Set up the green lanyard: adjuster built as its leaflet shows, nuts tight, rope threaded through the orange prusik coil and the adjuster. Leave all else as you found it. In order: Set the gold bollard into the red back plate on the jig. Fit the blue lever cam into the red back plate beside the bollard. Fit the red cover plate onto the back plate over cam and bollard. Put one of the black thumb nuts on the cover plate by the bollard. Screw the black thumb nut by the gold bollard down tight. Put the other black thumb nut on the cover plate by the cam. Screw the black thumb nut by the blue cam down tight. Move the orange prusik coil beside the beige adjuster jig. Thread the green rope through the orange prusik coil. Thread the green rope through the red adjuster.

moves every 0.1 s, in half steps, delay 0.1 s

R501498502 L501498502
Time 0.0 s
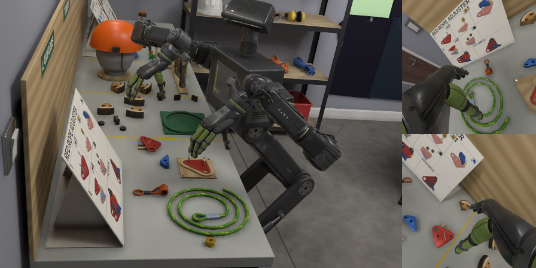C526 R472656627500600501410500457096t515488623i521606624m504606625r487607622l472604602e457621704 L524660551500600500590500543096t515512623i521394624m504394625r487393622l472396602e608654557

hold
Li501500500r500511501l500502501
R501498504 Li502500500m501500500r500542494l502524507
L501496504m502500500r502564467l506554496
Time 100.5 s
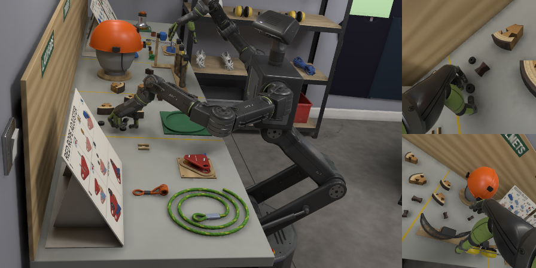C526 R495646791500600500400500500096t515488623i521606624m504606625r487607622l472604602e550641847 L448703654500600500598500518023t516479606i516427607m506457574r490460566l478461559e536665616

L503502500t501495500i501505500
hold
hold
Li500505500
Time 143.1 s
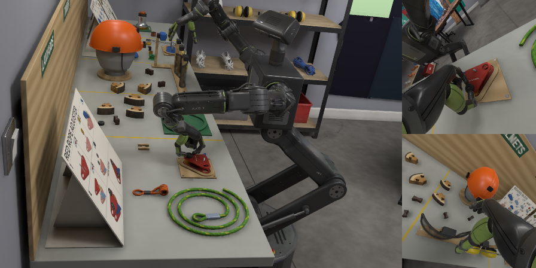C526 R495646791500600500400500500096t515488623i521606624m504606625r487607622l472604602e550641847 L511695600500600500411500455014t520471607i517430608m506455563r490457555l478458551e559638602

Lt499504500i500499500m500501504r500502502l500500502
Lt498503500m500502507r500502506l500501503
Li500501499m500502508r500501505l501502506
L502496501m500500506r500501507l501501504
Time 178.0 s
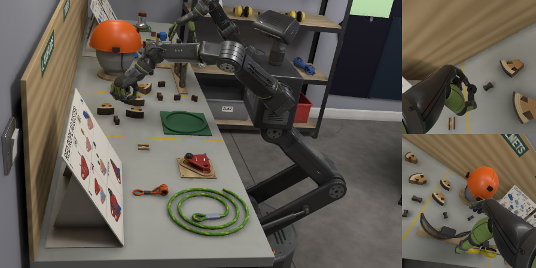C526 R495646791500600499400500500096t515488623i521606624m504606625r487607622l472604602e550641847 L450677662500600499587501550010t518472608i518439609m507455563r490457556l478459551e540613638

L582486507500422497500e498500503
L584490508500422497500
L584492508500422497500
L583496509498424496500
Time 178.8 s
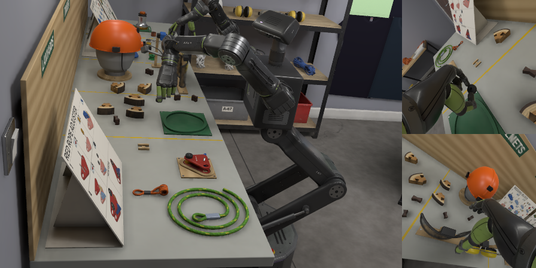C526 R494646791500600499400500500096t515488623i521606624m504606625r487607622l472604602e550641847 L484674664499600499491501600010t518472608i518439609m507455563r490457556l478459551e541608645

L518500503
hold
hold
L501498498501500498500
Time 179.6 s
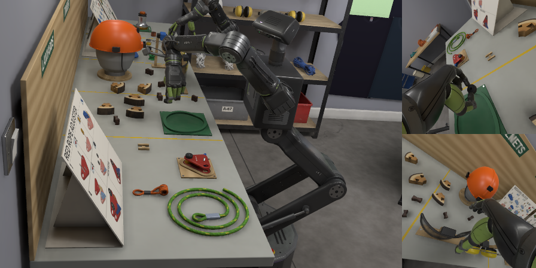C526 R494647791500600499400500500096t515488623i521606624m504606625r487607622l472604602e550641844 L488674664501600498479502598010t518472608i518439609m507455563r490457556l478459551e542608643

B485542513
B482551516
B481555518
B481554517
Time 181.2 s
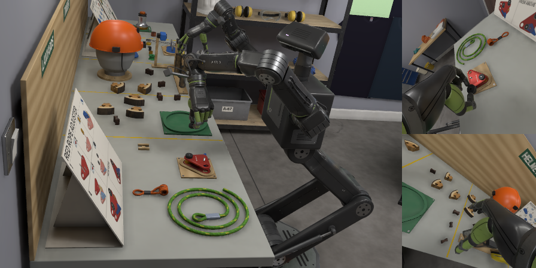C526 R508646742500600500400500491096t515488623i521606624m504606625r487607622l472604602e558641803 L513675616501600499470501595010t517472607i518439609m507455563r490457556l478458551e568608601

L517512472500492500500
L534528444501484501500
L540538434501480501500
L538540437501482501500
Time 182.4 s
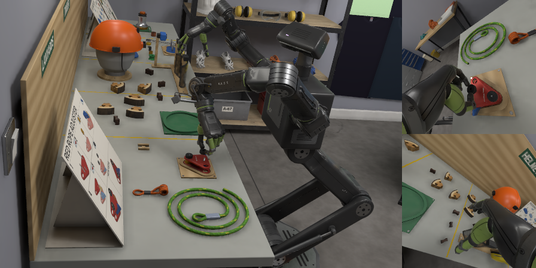C526 R508646743500600499400500491096t515488623i521606624m504606625r487607622l472604602e558641803 L524688597500600500452500587010t517472607i518439609m507455563r490457556l478458551e574612586

L507506498
L510508498
L510508498
L507508498
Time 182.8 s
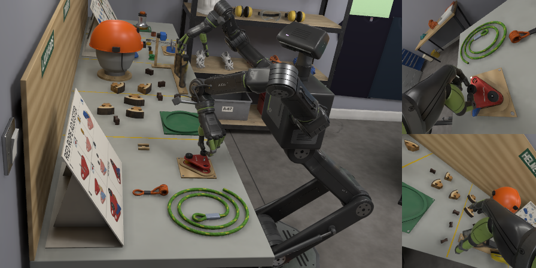C526 R508646743500600500400500491096t515488623i521606624m504606625r487607622l472604602e558641803 L525690597500600500452500588010t517472607i518439609m507455563r490457556l478458551e574613586

L503508500
L503508500
L503510500
L503510500
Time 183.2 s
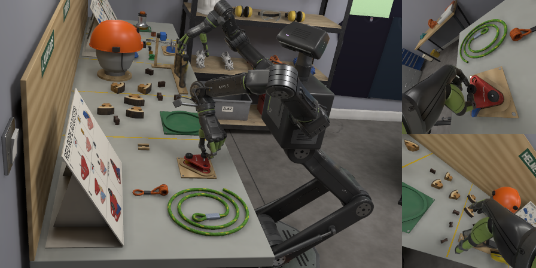C526 R508646743500600500400500491096t515488623i521606624m504606625r487607622l472604602e558641803 L526692597500600500452500588010t517472607i518439609m507455563r490457556l478458551e574614585

L501510499
L501510499
L501508499497500500500
L501498499500500500500
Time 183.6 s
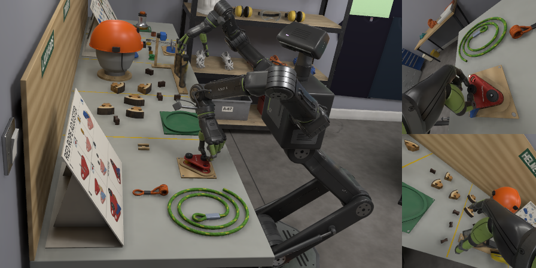C526 R508646743500600500400500491096t515488623i521606624m504606625r487607622l472604602e558641803 L526694597500600500452500588010t516472608i518440609m507455563r490457556l478458551e573614585

hold
hold
hold
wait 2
L500498497499516501500
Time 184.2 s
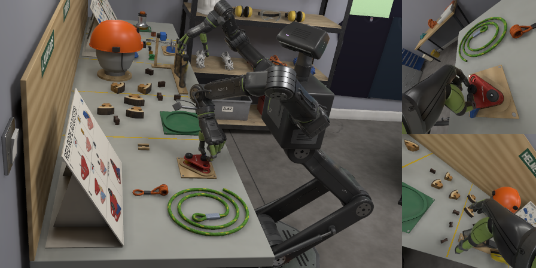C526 R508646743500600500400500491096t515488623i521606624m504606625r487607622l472604602e558641803 L526694597501600500452501588010t516473608i518440609m507455563r490457556l478458551e573614585

L500500497499530501500e510506482
L501500496500536500500e514514472
L501500496500536500500
L501500496500536500500t500497497i502510495
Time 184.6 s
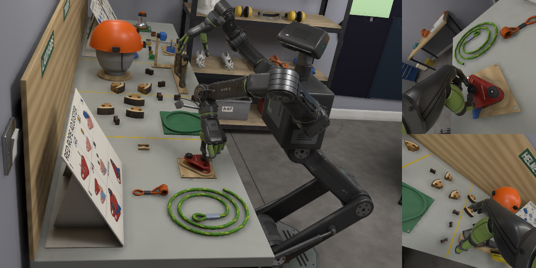C526 R508646743500600499400500491096t515488623i521606624m504606625r487607622l472604602e558641803 L526694597501600499471501596010t516473608i518440609m507455563r490457556l478458551e576616581

L500500494500538500500e520512472
L500500494500538500500e518522465
L500500494501536501500
L498500496501536501500
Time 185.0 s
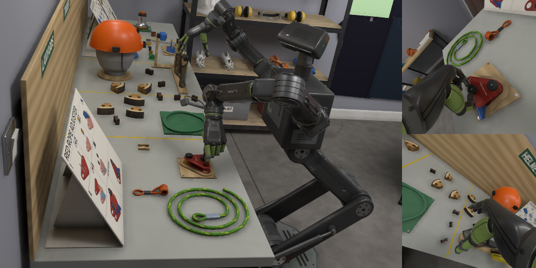C526 R508646743500600499400500491096t515488623i521606624m504606625r487607622l472604602e558641803 L526694596500600499498501600010t516473608i518440609m507455563r490457556l478458551e580619575

L498500496500536500500e521518473
L498500496500536500500e521528468
L498500496500536500500
L498500496500536500500e525524472
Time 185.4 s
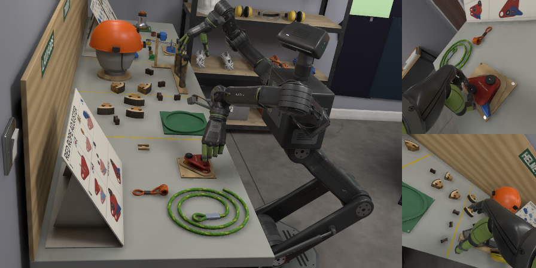C526 R508646743500600499400500491096t515488623i521606624m504606625r487607622l472604602e558641803 L526694596500600499525501597010t516473608i518440609m507455563r490457556l478458551e585623569

L498500496499536501500e525534469
L498500496500536500500
L498500496500536500500e528532472
L498500496500536500500
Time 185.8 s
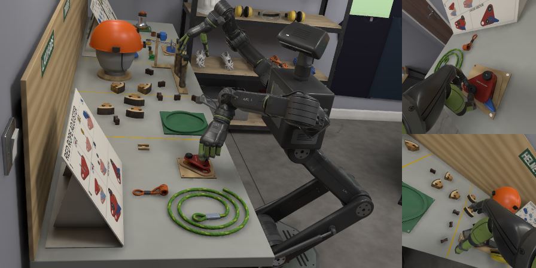C526 R508646743500600499400500491096t515488623i521606624m504606625r487607622l472604602e558641803 L525694596500600498550501587011t517473608i518440609m507455563r490457556l478458551e591630563

L497500497501536501500
L497500497501536501500
L497500497500536500500
L497500497500536500500
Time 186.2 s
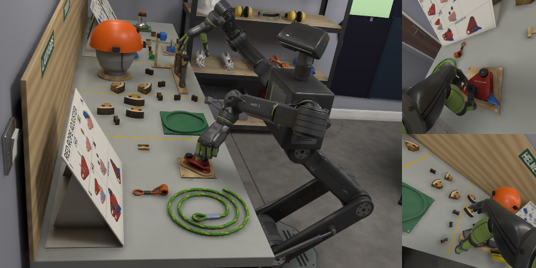C526 R508646742500600499400500491096t515488623i521606624m504606625r487607622l472604602e558641803 L525694595499600499572501570011t517473608i518440609m507455563r490457556l478458551e598635558

L497500497500536500500
L497500497501536501500
L499500499501536501500i502508495
L499500499500536500500
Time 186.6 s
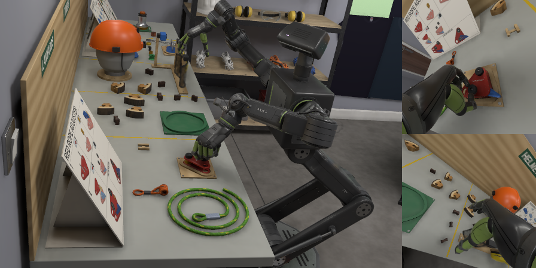C526 R508646743500600499400500491096t515488623i521606624m504606625r487607622l472604602e558641803 L525694595499600498586501551011t517473608i518440609m507455563r490457556l478458551e603639556

L497500500500536500500
L497500500500536500500t498496497
L497500500501536501500i501509495
L497500500501536501500
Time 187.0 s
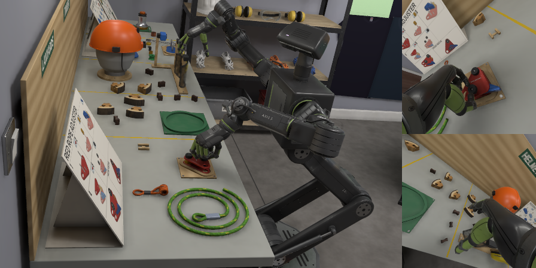C526 R508646742500600500400500491096t515488623i521606624m504606625r487607622l472604602e558641803 L524694595499600498597501523011t517473608i518440609m507455563r490457556l478458551e610645553

L497500500500538500500i502510495
L497500500500538500500
L499500501500536500500
L499500501501536501500
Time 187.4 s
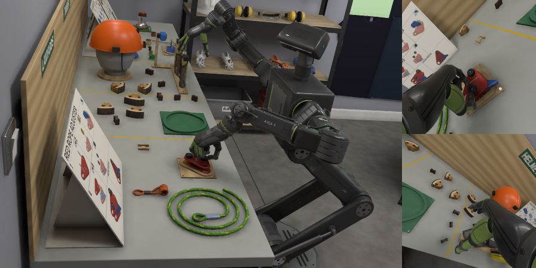C526 R508646742500600500400500491096t515488623i521606624m504606625r487607622l472604602e558641803 L523694595499600498600501496011t517473608i519440609m507455563r490457556l478458551e613648552

L499500501501536501500e508500500
L499498501500536500500
L499498501500534500500i501509495
L499498501500522500500
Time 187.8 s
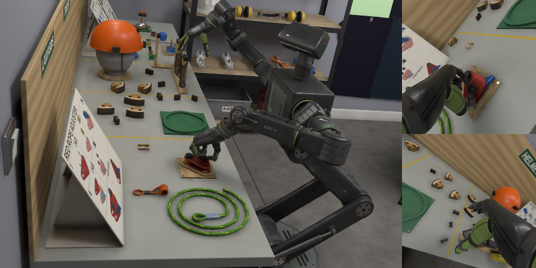C526 R508646742500600500400500491096t515488623i521606624m504606625r487607622l472604602e558641803 L523694595499600499595501470010t517473608i519440609m507455563r490457556l478458551e614648552

hold
Lt499497497
hold
Lt499498498i501506497
Lt500499499i501502499
Lt500501500i500499500
Lt500503500i500497500
Lt499506500i499494500
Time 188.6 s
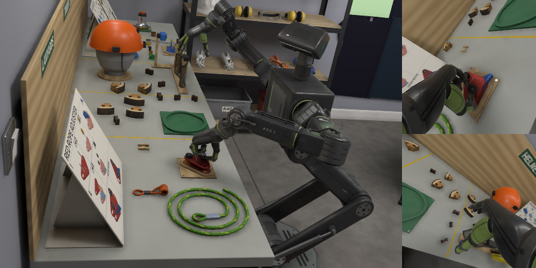C526 R508646742500600500400500491096t515488623i521606624m504606625r487607622l472604602e558641803 L523694595499600499593501464011t517474608i518440609m507455563r490457556l478458551e613648552

L501500501t500504499i499490499m500501505r500502503l501502503
Lt500500499i499492499m500501506r500501503l500501503
Lm500500506r500502506l500501504
L503498500m499500506r500501503l500501502
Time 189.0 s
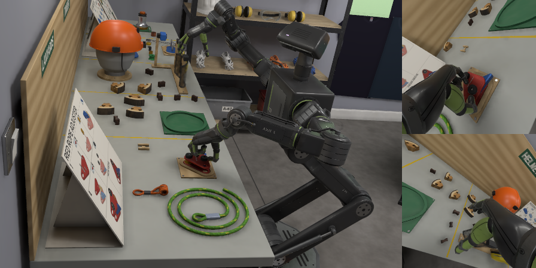C526 R508646742500600500400500491096t515488623i521606624m504606625r487607622l472604602e558641803 L523695596499600499593501464019t516478607i517431608m507456567r490458558l478459553e613648552

L507500501m499500505l501502504
L510504504m500501504r500500502
L509502502500498500500m500500502l501501504
L504500501r500500502l500500502
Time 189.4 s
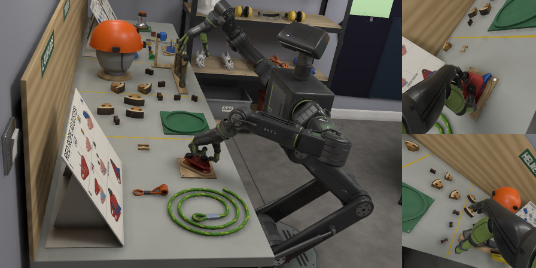C526 R508646742500600500400500491096t515488623i521606624m504606625r487607622l472604602e558641803 L524695596499600499593501464018t517476607i517429608m506457573r490459562l479461558e615649551

L501498501500498500500r500500502
Lr500500502
Lt501495500i501505500r500501502
hold
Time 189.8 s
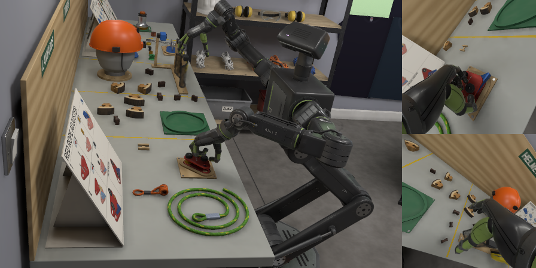C526 R508646742500600500400500491096t515488623i521606624m504606625r487607622l472604602e558641803 L525695596499600499594501465018t517476607i517430608m506456574r490459565l478461559e615649551

Li501505500
Li500503500
Lt500499500i499500500
Lt500499500
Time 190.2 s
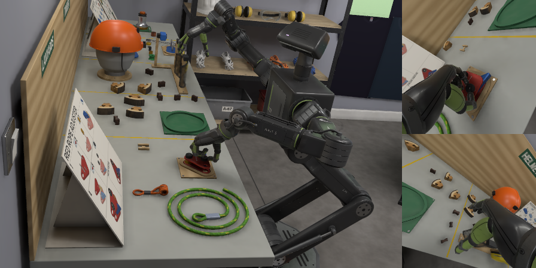C526 R508646742500600500400500491096t515488623i521606624m504606625r487607622l472604602e558641803 L524695596499600499594501465011t518471607i517434608m506456574r490460566l478461559e615649552

Lt500497500
Lt500496500
Lt500497498i501505498
Lt501492496i502510496m500500497r500500497l501499498
Lt501491495i502512495
Lt501491496i502510496m500500497r500500497l501499497
Li502511495m500500497r500500497
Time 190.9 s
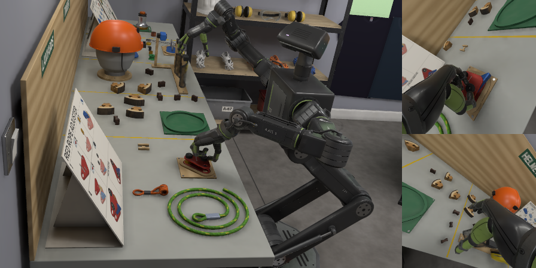C526 R508646742500600500400500491096t515488623i521606624m504606625r487607622l472604602e558641803 L524695596499600499594501465009t517470606i517435608m506456571r490460563l479460557e615649551

Lt501489495m500500497r500500497l500500498
Lm500500497r500500497l500500498
hold
L500500500500518500500t501490495m500500497r500499497l500499498
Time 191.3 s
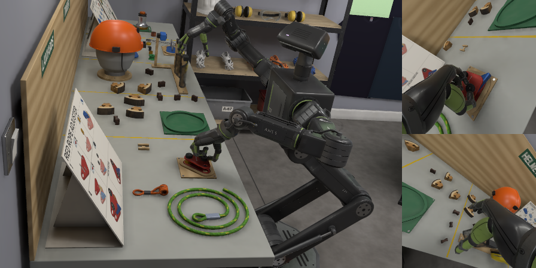C526 R508646742500600500400500491096t515488623i521606624m504606625r487607622l472604602e558641803 L524695596499600499594501466009t517469606i518435608m506456568r490460560l479460555e615649551

L500498500500552500500t501491496i502510496m500500497l500499498e487512499
L499498499500578500500
L497498500500590500500i502511495m500499498r500499498l500499498e458514502
L499498501500596503500t501488494i502513493m500499498
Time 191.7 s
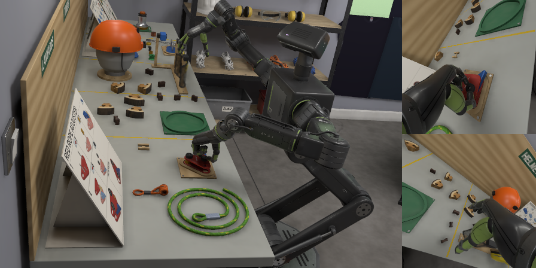C526 R508646742500600500400500491096t515488623i521606624m504606625r487607622l472604602e558641803 L524695596499600499573500431009t518469606i518435608m506456565r490459558l478459553e609651552

L499498501500602503500t501486493i502515492
L499496501500608503500t501485492i503516491r499498499e411484525
L499496501500610503500t501484492i503517491
L499496501499610501500
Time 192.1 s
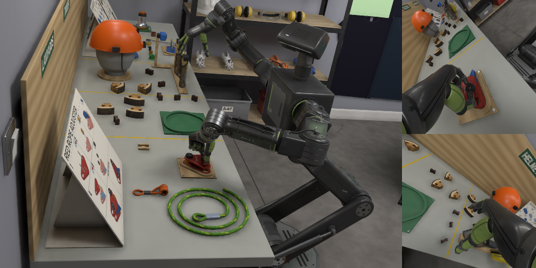C526 R508646742500600500400500491096t515488623i521606624m504606625r487607622l472604602e558641803 L523695597499600500505500400009t518469606i517435608m506455563r490458556l478458551e592650556

L501498501499610501500e408486546
L501500501499610501500t502483491i504518490
L501500501499610501500e428484551
L503500500497608500500e439476550
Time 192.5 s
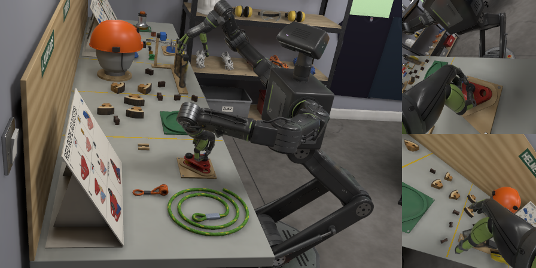C526 R508646743500600500400500491096t515488623i521606624m504606625r487607622l472604602e558641803 L523695598499600501431500428009t518469607i520434608m506455563r490457556l478458551e574647566

L504500496497576500500t502484491e462472536
L503500494499534499500
hold
L501500496499500501500t506484491
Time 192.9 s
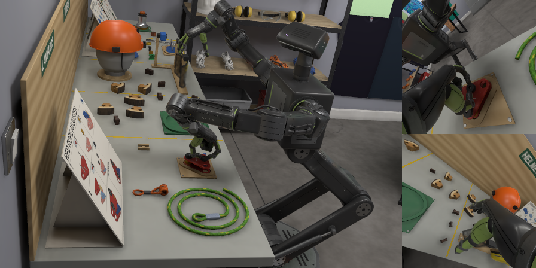C526 R508646743500600499400500491096t515488623i521606624m504606625r487607622l472604602e558641803 L524695598501600501406501466008t515468606i524435608m506455563r490457556l478458551e568644571

L501500496
L501498499500500500500
hold
Lt507484491
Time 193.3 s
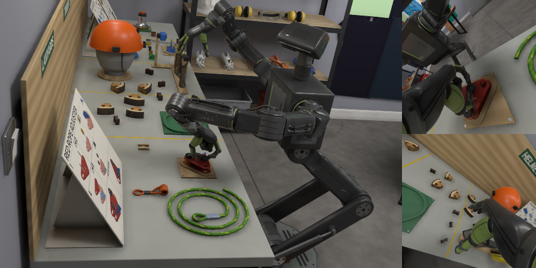C526 R508646742500600500400500491096t515488623i521606624m504606625r487607622l472604602e558641803 L524695598501600501406501466008t515468606i524435609m506455563r490457556l478458551e568644571

hold
hold
L501498499500500500500
Lt507484491i497518489
